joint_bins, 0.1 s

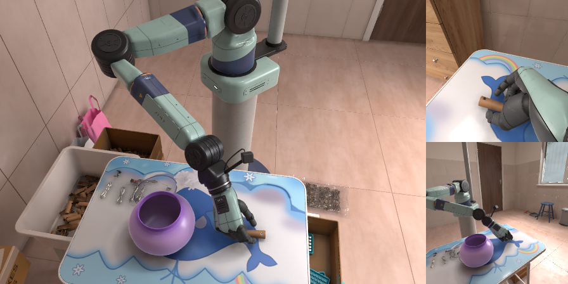R joints 10 98 71 104 -123 26 76, 321 470 24, -44 39 -81, 67 74 0, 18, tips 15 24 124, 15 70 125, 6 44 74, -10 40 66, -22 39 59. Camera 649 739 802, -40 -54 -74, -81 59 1

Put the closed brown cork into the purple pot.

128 129 128 128 127 128 128 48 128 128 128 128 128 128 128 128 128 128 128 128 128 128 128
